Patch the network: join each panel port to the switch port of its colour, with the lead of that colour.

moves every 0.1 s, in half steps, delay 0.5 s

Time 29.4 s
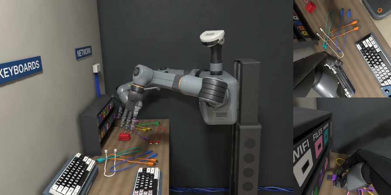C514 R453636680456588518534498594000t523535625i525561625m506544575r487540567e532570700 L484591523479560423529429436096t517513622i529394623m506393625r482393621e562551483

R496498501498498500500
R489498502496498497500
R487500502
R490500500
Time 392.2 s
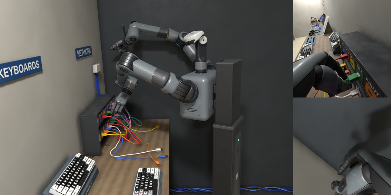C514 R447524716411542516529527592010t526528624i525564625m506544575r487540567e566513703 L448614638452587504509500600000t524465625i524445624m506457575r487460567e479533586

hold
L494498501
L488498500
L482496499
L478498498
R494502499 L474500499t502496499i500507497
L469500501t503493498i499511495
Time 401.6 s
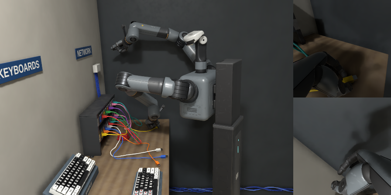C514 R447524716411542516529527592010t526528624i525564625m506544575r487540567e566513703 L514660685541584537572495431004t525468624i525437625m506457575r487460567e472560599

Lt499481494
Lt499481493
hold
hold
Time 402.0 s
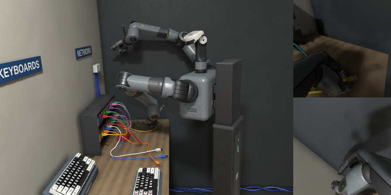C514 R447524716411542516529527592010t526528624i525564625m506544575r487540567e566513703 L514660685541584537572495431002t525468625i525441624m506457575r487460567e472560599

hold
L498480500e506474503
L494454499500498500500e509450496
L483424491500488500500
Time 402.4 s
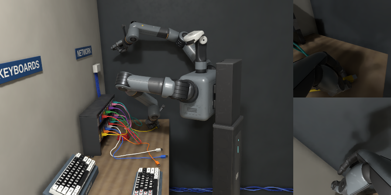C514 R447524716411542516529527592010t526528624i525564625m506544575r487540567e566513703 L514660684541584536572495431000t524463624i525438625m506457575r487460567e472560599

L473404481500476500500
L461402471500464500500
L454412463500454500500
R498500498 L450428461500450500500e519452453
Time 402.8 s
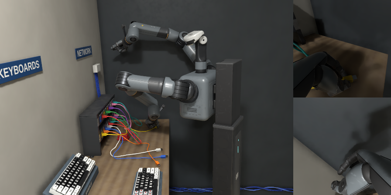C514 R447524716411542516529527592010t526528624i525564625m506544575r487540567e566513703 L514660684541584536572495431000t523462624i525437625m506457575r487460567e472558599

L448440460500448502500
R502500502 L448450460500448502500
R502500502 L449454456500448502500
L449460454500448502500
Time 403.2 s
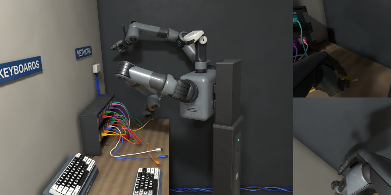C514 R447524716411542516529527592010t526528624i525564625m506544575r487540567e566513703 L509643682536584542580495440000t523461624i525436625m506457575r487460567e475543590

L450464452500446500500
L450468452500446500500e511486484
L450470452500446502500e510486490
L452474451500448502500e509492494
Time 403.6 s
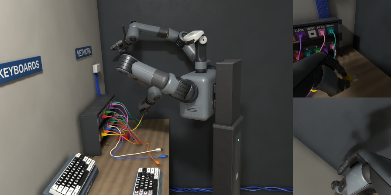C514 R447524716411542516529527592010t526528624i525564625m506544575r487540567e566513703 L496627673515584553598496478000t523461623i525436625m506457575r487460567e478535581

L454476451500448502500
L454480451498448502500
L456482451498448502500
L458484452498446502500
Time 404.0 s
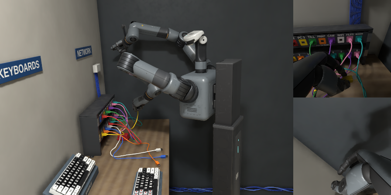C514 R447524716411542516529527592010t526528624i525564625m506544575r487540567e566513703 L485619663494584555599496516000t523461623i525436625m506457575r487460567e480532575

L458486452500446502500
L459490454500448502500
L461492454498448500500
L461494456498448500500e498502510
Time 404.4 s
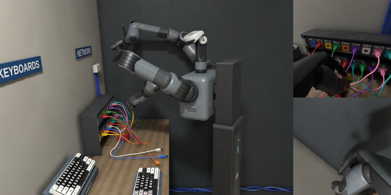C514 R447524716411542516529527592010t526528624i525564625m506544575r487540567e566513703 L475614652473584548585497552000t523461623i525436625m506457575r487460567e482531573

L461498458498448502500
L462502465498450502500
L463508469498452500500
L465510478500462500500
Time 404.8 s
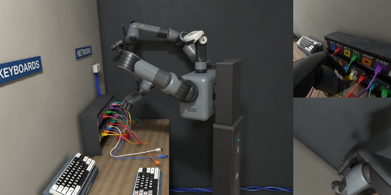C514 R447524716411542516529527592010t526528624i525564625m506544575r487540567e566513703 L465611641456584533559498581000t523461623i525436625m506457575r487460567e481532572

L470512486500474500500
L483508495
hold
L500500500500500502500
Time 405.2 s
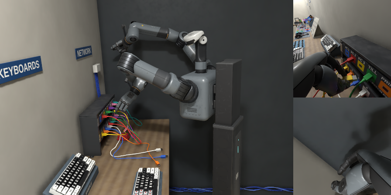C514 R447524716411542516529527592010t526528624i525564625m506544575r487540567e566513703 L456610631447584513524500597000t523461623i525436625m506457575r487460567e480533574

hold
hold
L494500501498494498500
L487500504498488498500
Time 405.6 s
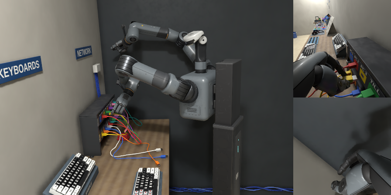C514 R447524716411542516529527592010t526528624i525564625m506544575r487540567e566513703 L450612628446584502503500600000t523461623i525436625m506457575r487460567e478536576

L485500505498486498500e498500522
L485500505498486498500e502494523
L487500504498492498500e503494517
L489498502e504494511
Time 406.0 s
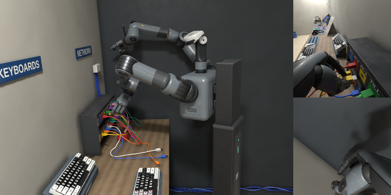C514 R447524716411542516529527592010t526528624i525564625m506544575r487540567e566513703 L450612628445584501503500600000t523461623i525436625m506457575r487460567e478536576

L490498500e503494505
L490500500
L490500500
L492500501
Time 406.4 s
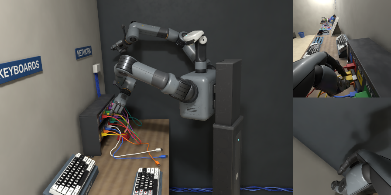C514 R447524716411542516529527592010t526528624i525564625m506544575r487540567e566513703 L447613628447585495493502600000t523461623i525436625m506457575r487460567e478536580

L494500501
hold
hold
hold
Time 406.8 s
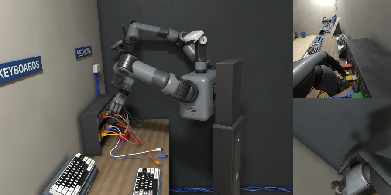C514 R447524716411542516529527592010t526528624i525564625m506544575r487540567e566513703 L445612629447585494492502600000t523461623i525436625m506457575r487460567e478535582

L494502501
L492502501
hold
hold
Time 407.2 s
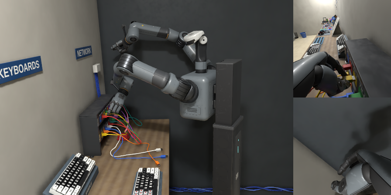C514 R447524716411542516529527592010t526528624i525564625m506544575r487540567e566513703 L444612629448585494492502600000t522461623i525436625m506457575r487460567e478535582

Lt499505501i500506498
Lt506520500i500501498
Lt510521499i500499498
Lt509521498
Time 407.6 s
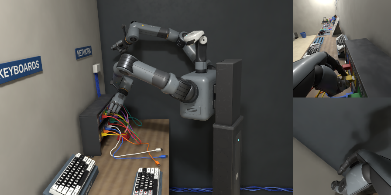C514 R447524716411542516529527592010t526528624i525564625m506544575r487540567e566513703 L443612629448585494492502600000t522461623i525435625m506457575r487460567e478535582

Lt500504500
Lt492499502i500500501
L502500502500500500500t486492503i500501501
Lt485489502
Lt489489501
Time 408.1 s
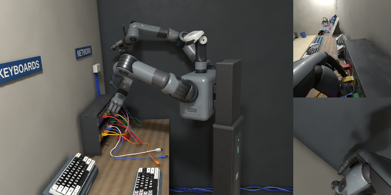C514 R447524716411542516529527592010t526528624i525564625m506544575r487540567e566513703 L443613629447585494492502600013t527476624i525436624m506457575r487460567e478535582

Lt499495500
Lt508503499
Lt510507499i500501500
L502500498t507506499
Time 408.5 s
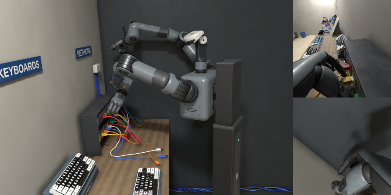C514 R447524716411542516529527592010t526528624i525564625m506544575r487540567e566513703 L443612628447585494492502600013t524475624i525435624m506457575r487460567e478535582

R500500500 L509502496502508500500
L516502491502518502500
L519502485504522503500t501501500
L519502485504522503500t501500500
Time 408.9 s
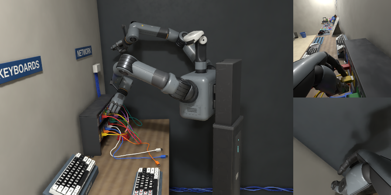C514 R447524716411542516529527592010t526528624i525564625m506544575r487540567e566513703 L443612629447585494492502600005t518468625i525435624m506457575r487460567e478535582

L512502492t501499500
L502502498500504500500
hold
L499500504t500499500
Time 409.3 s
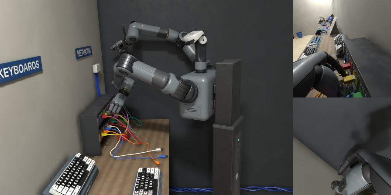C514 R447524716411542516529527592010t526528624i525564625m506544575r487540567e566513703 L444613628447585498499501600010t524473624i525436624m506457575r487460567e479535579

hold
L502502502
L501504506
hold
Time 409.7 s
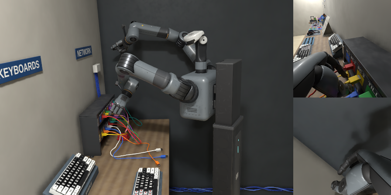C514 R447524716411542516529527592010t526528624i525564625m506544575r487540567e566513703 L447613626446584505509499600010t525473624i525436624m506457575r487460567e480534575

hold
hold
hold
hold
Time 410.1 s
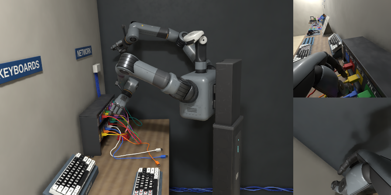C514 R447524716411542516529527592010t526528624i525564625m506544575r487540567e566513703 L447614627446584505509500600009t526472624i525436624m506457575r487460567e479534575

L502500500
Lt500489499i499511498
hold
Li499511498
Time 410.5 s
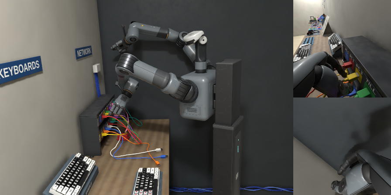C514 R447524716411542516529527592010t526528624i525564625m506544575r487540567e566513703 L447614627446584505509500600009t526472624i525436624m506457575r487460567e479534576

Lt500493499i499511497
Lt500489498i499512496
Lt500486497i499514495
Lt500482496i499516493
Lt500479494i498517492
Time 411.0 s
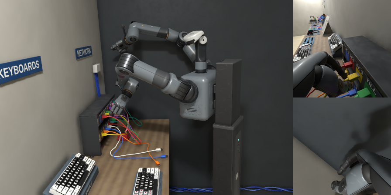C514 R447524716411542516529527592010t526528624i525564625m506544575r487540567e566513703 L447614627446584505509500600000t525465624i524443624m506457575r487460567e479534576

Lt501477491i499516492
hold
hold
hold
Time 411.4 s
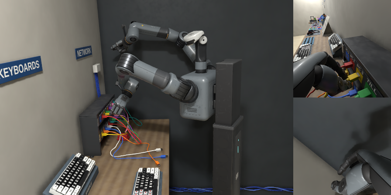C514 R447524716411542516529527592010t526528624i525564625m506544575r487540567e566513703 L447614627446584505509500600000t525464625i524446624m506457575r487460567e479534576

hold
L492500501
L486498499
L482498499
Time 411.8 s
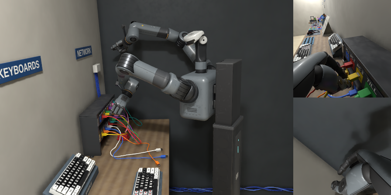C514 R447524716411542516529527592010t526528624i525564625m506544575r487540567e566513703 L447614627446584505509499600000t525462625i524445624m506457575r487460567e479534576

L478500500t501497498i499508496
L473502501t503496497i499510495
L469500503t504493495i499513494
L467500504t505489494i499515492
L462500505t506484494i499515493
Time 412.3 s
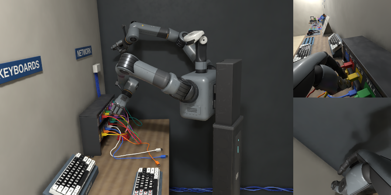C514 R447524716411542516529527592010t526528624i525564625m506544575r487540567e566513703 L447614627446584505509500600000t524462625i524445624m506457575r487460567e479534576

L458500509t508479494
L456500508
L454500508
L458500507t504480493i499504499
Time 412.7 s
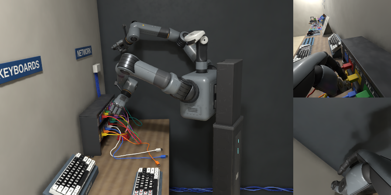C514 R448524716411542516529527592010t526528624i525564625m506544575r487540567e566513703 L446614627447585505509500600000t524466624i524447623m506457575r487460567e479534575

L477500506t505480493i499507498
L495500505t507481493i499511496
L497500504t509483494i499515494
Lt509483493i499517492
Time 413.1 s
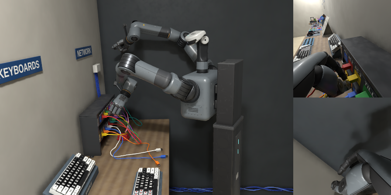C514 R449523715410541516529527592010t526528624i525564625m506544575r487540567e566513703 L445614626447585504509500600000t524465624i524447623m506457575r487460567e479535575

L494498501
hold
Lt500501499i501492500
R496502499 Lt500517499
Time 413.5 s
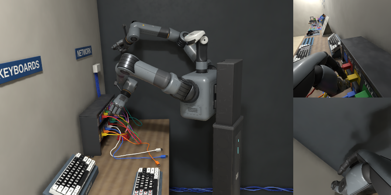C514 R447524716411542516529527592010t526528624i525564625m506544575r487540567e566513703 L446614627446584505509500600000t524462624i524444624m506457575r487460567e479534575

Lt501515498i501492500
L496500499t501518497i501492499
Lt500503500i501494499
Lt499496502i500499501
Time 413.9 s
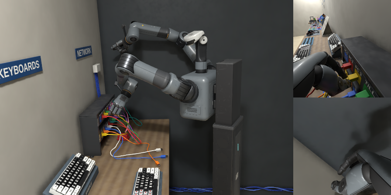C514 R447524716411542516529527592010t526528624i525564625m506544575r487540567e566513703 L446614627446584505509500600000t526462624i524444624m506457575r487460567e479534575

Lt499490503i500503501
Lt500494501
Lt500497500
hold
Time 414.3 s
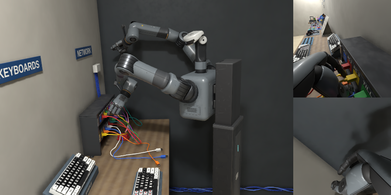C514 R446524716411542516529527592010t526528624i525564625m506544575r487540567e566513703 L445614627446584505509499600015t526477622i525435624m506457575r487460567e479534575

R502500502 L502500502
hold
hold
L517484495
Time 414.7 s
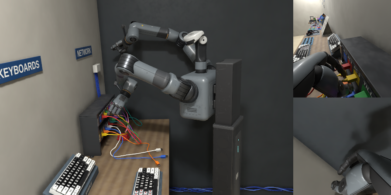C514 R447524716411542516529527592010t526528624i525564625m506544575r487540567e566513703 L445614627446584505509500600010t525472624i525435624m506457575r487460567e479534575

L533466486500502500500
L540440460500510500500
L534422435500520500500
R501496494 L510420410500526500500
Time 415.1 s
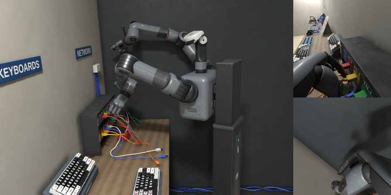C514 R447524716411542516529527592010t526528624i525564625m506544575r487540567e566513703 L445614627446584505509500600009t525471624i525435624m506457575r487460567e479534575

L485432400500530500500
L475456414498528500500
L474476439498522500500
R501502506 L483490472
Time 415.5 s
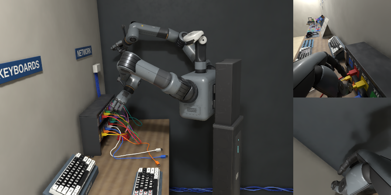C514 R447525717411542516529527592010t526528624i525564625m506544575r487540567e566513703 L451604622446584508514499599009t525471624i525435624m506457575r487460567e482531568

L495496495498502502500
hold
hold
B500500501
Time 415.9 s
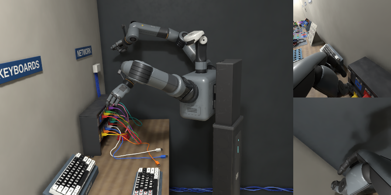C514 R446524715411542516529527592010t526528624i525564625m506544575r487540567e566513703 L449592603450584520535499594009t525471624i525435624m506457575r487460567e495538536

B499500508
B498500520
R500500500 B497500535
R499498494 L501500496 B495500548
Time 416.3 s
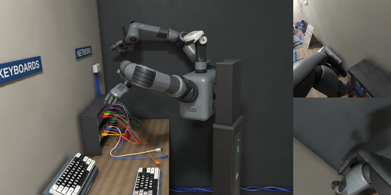C514 R447524716411542516529527592010t526528624i525564625m506544575r487540567e566513703 L448591602450584520538500593009t525471624i525435624m506457575r487460567e499543530

L499500494 B494500559
R499498492 L501500494 B493500568
L503498496 B493499574
B492499576
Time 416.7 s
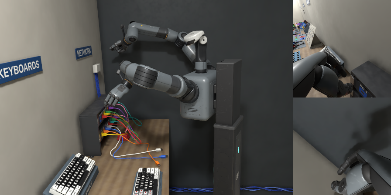C514 R445524713410542514527527592010t526528624i525564625m506544575r487540567e565513703 L448591599449584519535500593009t525471624i525435624m506457575r487460567e501543529

B492499577
B492499574
B493499569
B494500561
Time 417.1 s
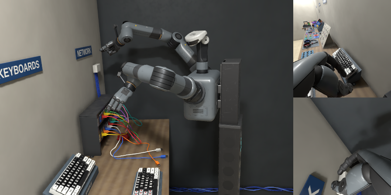C514 R431524681409542497509527596010t526528624i525564625m506544575r487540567e552513696 L456591570447584509517500599009t525471624i525435624m506457575r487460567e518543514

L500500502 B495500550
R499500506 B495500539
B497500526
R501500506 L499500504 B499500512
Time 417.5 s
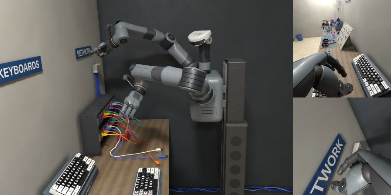C514 R424524648412542479490527596010t526528624i525564625m506544575r487540567e538513684 L471591543446584499497500600009t525471624i525435624m506457575r487460567e546543499

L497500504
R497502506
hold
hold
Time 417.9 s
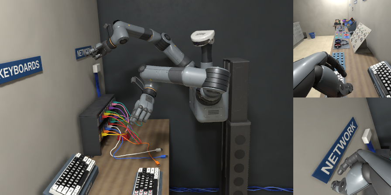C514 R423524618416542465474527593010t526528624i525564625m506544575r487540567e530513673 L487591523447584490481500598009t525471624i525435624m506457575r487460567e567543492

hold
hold
hold
hold
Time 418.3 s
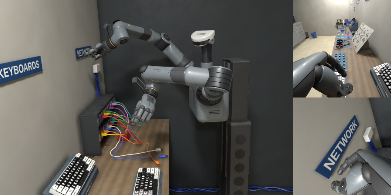C514 R423524616417542464473527593010t526528624i525564625m506544575r487540567e529513672 L487591522447584489479500598009t525471624i525435624m506457575r487460567e570543491

R526496503502494500500
R555494502504490501500
R584508497491490496500
R599530489474492489500
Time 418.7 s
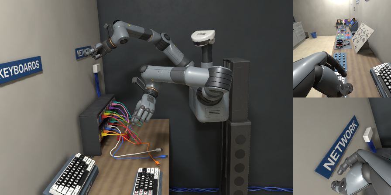C514 R423524617417542464473527593010t526528624i525564625m506544575r487540567e529513673 L488591522447584489480500598009t525471624i525435624m506457575r487460567e569543492

R595554482459500480500
R581572478448508474500
R570584474445514468500e502514535
R562584473448518464500
